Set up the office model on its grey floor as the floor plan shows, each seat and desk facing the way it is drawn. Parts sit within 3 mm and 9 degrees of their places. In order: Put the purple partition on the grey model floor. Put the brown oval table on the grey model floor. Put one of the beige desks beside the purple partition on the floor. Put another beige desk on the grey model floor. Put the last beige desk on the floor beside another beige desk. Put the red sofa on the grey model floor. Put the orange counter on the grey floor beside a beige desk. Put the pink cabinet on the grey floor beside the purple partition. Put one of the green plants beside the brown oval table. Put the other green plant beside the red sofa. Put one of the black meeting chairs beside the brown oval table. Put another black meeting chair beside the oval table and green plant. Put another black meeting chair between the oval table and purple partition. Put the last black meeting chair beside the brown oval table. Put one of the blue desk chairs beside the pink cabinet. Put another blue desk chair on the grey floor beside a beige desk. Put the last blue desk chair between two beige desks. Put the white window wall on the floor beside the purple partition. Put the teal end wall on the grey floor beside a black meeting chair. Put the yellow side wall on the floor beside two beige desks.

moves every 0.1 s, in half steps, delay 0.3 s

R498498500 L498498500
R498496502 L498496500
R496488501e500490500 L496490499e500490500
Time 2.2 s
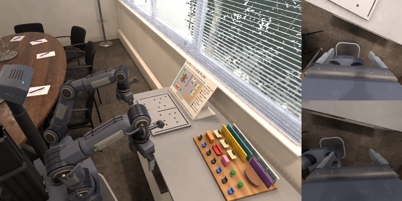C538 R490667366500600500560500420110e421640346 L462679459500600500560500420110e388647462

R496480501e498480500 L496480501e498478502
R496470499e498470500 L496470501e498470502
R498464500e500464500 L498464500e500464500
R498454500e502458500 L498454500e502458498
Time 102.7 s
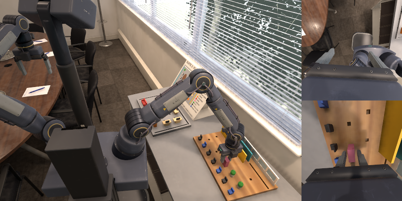C538 R599728404500600500597500524034e552610423 L361615450500600500600500508110e346583379

hold
R498498498500500500466
hold
hold
R500498500
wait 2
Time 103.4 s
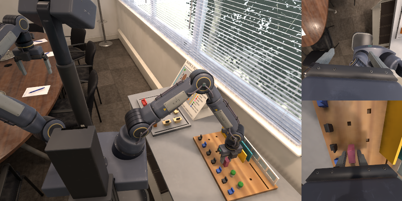C538 R599729404500600500597500524034e552610423 L361615450500600500600500508110e346583379

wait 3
R498496500
R498486500e495496507
R498474498
R491454507
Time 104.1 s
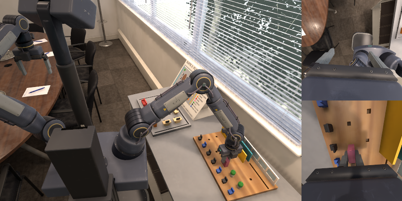C538 R599729404500600500597500524019e552610423 L361615450500600500600500508110e346583379

R481434522
R462432545500504500500
R438450570500512500500
R426472587500524500500
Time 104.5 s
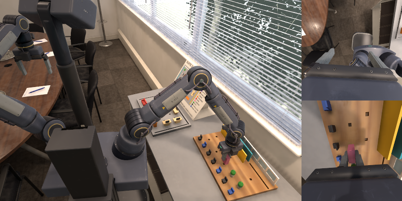C538 R598719406500600500597500524019e547604425 L361614450500600500600500508110e346583379

R421486594500536502500
R418494596500544502500
R421498592500548500500
R419500594500550500500e448482539
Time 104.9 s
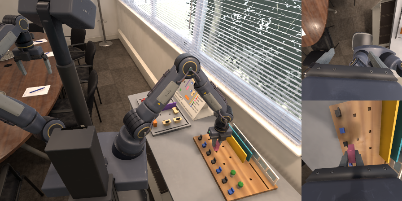C538 R583712424500600500600500506019e534592430 L361615451500600500600500508110e346583379

R419498594502550502500e448486543
R418498598502550500500e445488545
R418498596500550500500
R418500596500550500500
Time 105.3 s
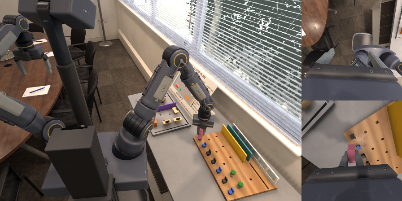C538 R566712444500600500596500470019e522588438 L361615451500600500600500508110e346583379

R421500594502550500500
R418498596502550500500
R419498594500550502500
R421500592500550502500
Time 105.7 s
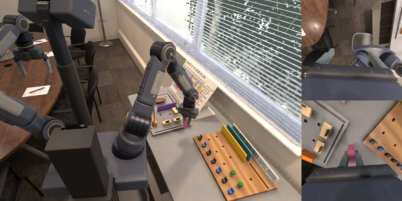C538 R548712465501600500578499438019e509587449 L361615451500600500600500508110e346583379

R418500596502550500500
R420504596502544500500e411530548
R421512592502536500500
R430526583502524500500
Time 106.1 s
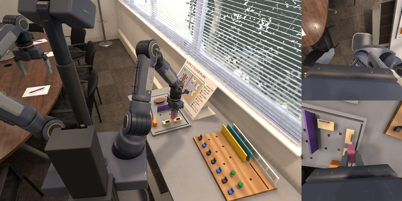C538 R531712486500600499550499413019e491591460 L361615451500600500600500508110e346583379

R447540561502512500500
R464546540
R486540514
R500526502
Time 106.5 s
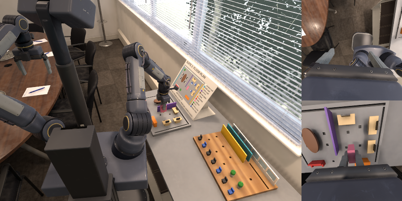C538 R515718504501600500532500405019e477600470 L361615451500600500600500508110e346583379

R502510498
hold
hold
hold
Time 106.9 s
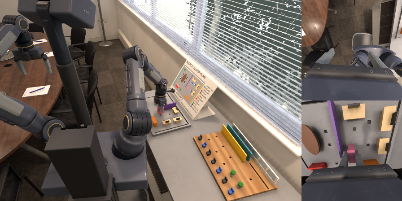C538 R514724506500600500532500405019e477604473 L361615451500600500600500508110e346583379

hold
hold
R503498496
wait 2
R502500498
hold
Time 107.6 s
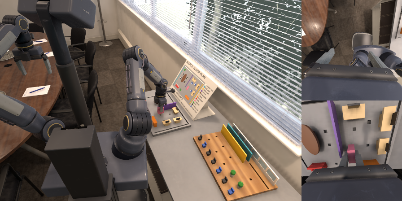C538 R514724506500600500532500405019e477604473 L361615451500600500600500508110e346583379

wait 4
R498504498
R496508497
R496512497
R498512500
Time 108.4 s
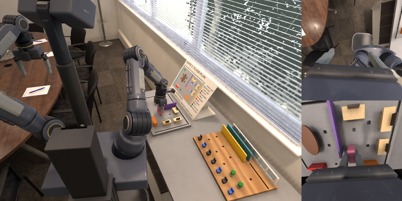C538 R514724506500600500532500405019e477604473 L361615451500600500600500508110e346583379

R500514500
R500516498
R500512498
hold
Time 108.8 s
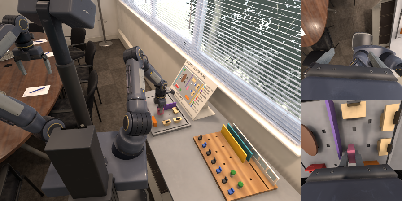C538 R514727506501600500532500405020e478606475 L361615451500600500600500508110e346583379

hold
R500500498500500500517
hold
hold
hold
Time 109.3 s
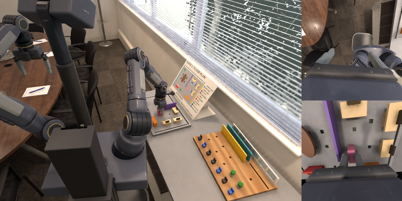C538 R514729506500600500532500405019e478607475 L361615451500600500600500508110e346583379

hold
hold
hold
hold
R500480500
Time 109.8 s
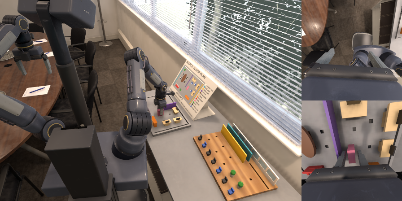C538 R514729506500600500532500405037e478607475 L361615451500600500600500508110e346583379

R500460498
R505436491
R515424478e492454458
R540442447e514456459
R562474416
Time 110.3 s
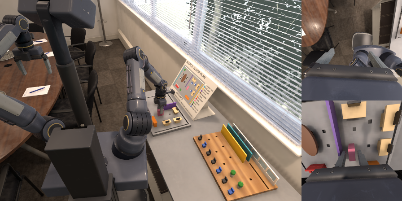C538 R514723506500600500532500405037e477602471 L361615451500600500600500508110e346583379

R576494399500502498500
R577500397501502494500
R579500396501502494500
R576498399501502494500
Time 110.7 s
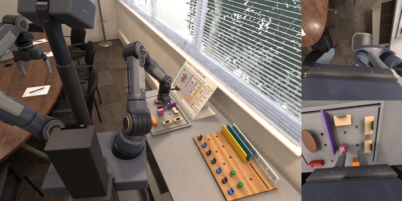C538 R524713493501600501532500405037e485593463 L361615451500600500600500508110e346583379

R576498399501504494500
R574500399501504494500
R577500397501502492500
R576498399501502492500
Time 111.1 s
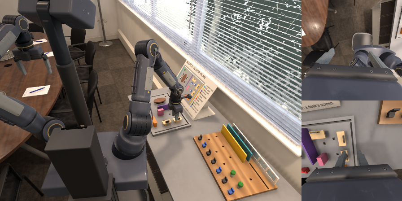C538 R540713470505600502530500405037e500588454 L361615451500600500600500508110e346583379

R576498399501504494500
R576498399501504494500e559504453
R574498399503502494500e555508455
R577500397503502494500e557512455
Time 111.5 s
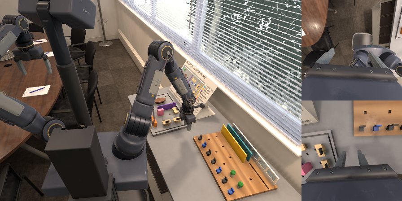C538 R557713448509600503528500404037e516587442 L361615451500600500600500508110e346583379

R576500399501504492500
R574498399501504492500
R575498397501502494500
R577498395501502494500
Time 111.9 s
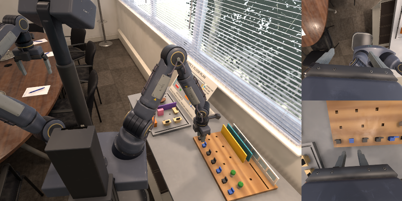C538 R574713427514599504526501403037e528589432 L361615451500600500600500508110e346583379

R577498395501504494500
R575500397
R565506410501502496500
R552512426
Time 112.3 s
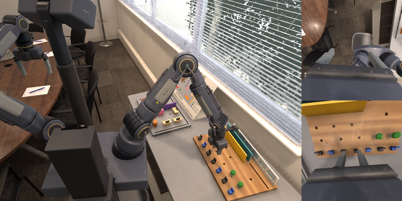C538 R589713408518598505525500403037e536593427 L361615450500600500600500508110e346583379

R532520454
R513524482
R501514496
hold
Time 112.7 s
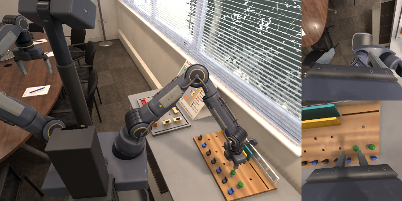C538 R604715387520598505523500403037e549605420 L361615450500600500600500508110e346583379

hold
hold
hold
hold
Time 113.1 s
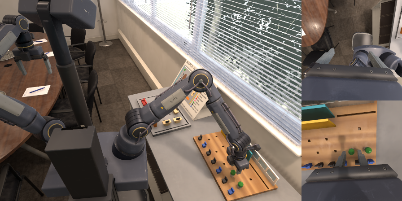C538 R605718386520598505523500403037e550606419 L361615450500600500600500508110e346583379

R498500502
hold
R498498502
hold
R498498500
hold
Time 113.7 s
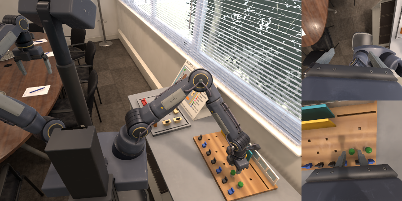C538 R605718386520598505523500403037e550606419 L361615450500600500600500508110e346583379

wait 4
R498514500
R496530499e516522504
R498542500e520530503
R498548500
R498540498
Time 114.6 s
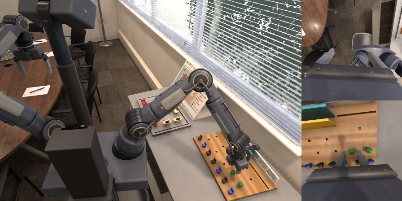C538 R604720386520598505523500403037e552608419 L361615450500600500600500508110e346583379

R498524498
R498512500
hold
hold
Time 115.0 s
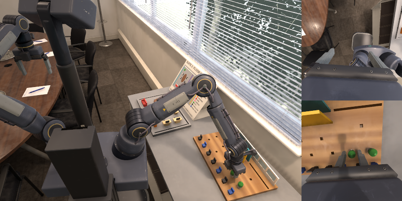C538 R604730386520598505523500403037e555614419 L361614450500600500600500508110e346583379

hold
R500498500500500500464
hold
hold
hold
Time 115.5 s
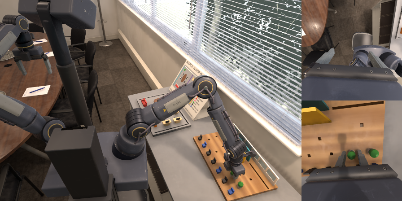C538 R604730386520598505523500403037e555614418 L361615450500600500600500508110e346583379

hold
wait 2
R498498500
hold
hold
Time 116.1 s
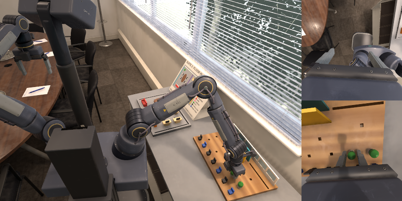C538 R604730386520598505523500403023e555614419 L361615450500600500600500508110e346583379

hold
R498496500
R498486500
R498472500
R495452509
R488430529
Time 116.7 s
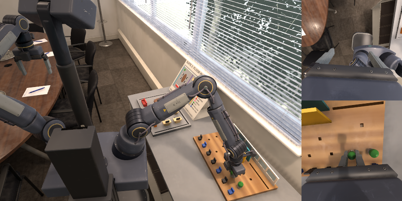C538 R604729386520598505523500403023e555613419 L361615450500600500600500508110e346583379

R478426558
R466448590
R457470611500498500500
R454486615
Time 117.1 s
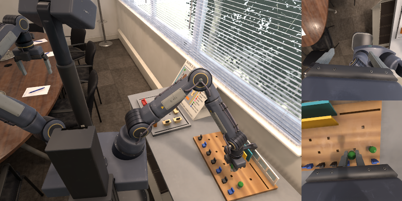C538 R602717392521598505523500403023e547603423 L361615450500600500600500508110e346583379

R456494617500498500500
R456498619
R453498621500498500500e454488556
R454498617
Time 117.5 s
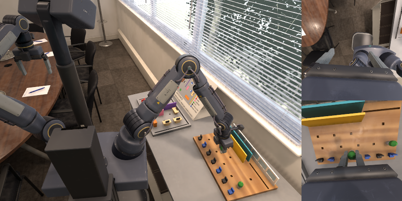C538 R594713414521598505524500403023e537595429 L361615451500600500600500508110e346583379

R453500623500496500500
R456500619
R456498619
R453498621502498500500
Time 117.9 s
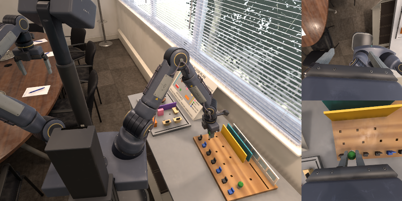C538 R582712444521598505525499403023e524592444 L361615451500600500600500508110e346582379

R453500621502496500500
R456500617e437526564
R456498615500498500500
R454498619
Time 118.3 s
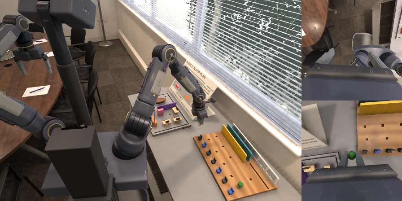C538 R573712470521598505527500404023e512595457 L361615451500600500600500508110e346583379

R456498617502498500500
R456500617
R454500617500498500500
R452498615500496500500
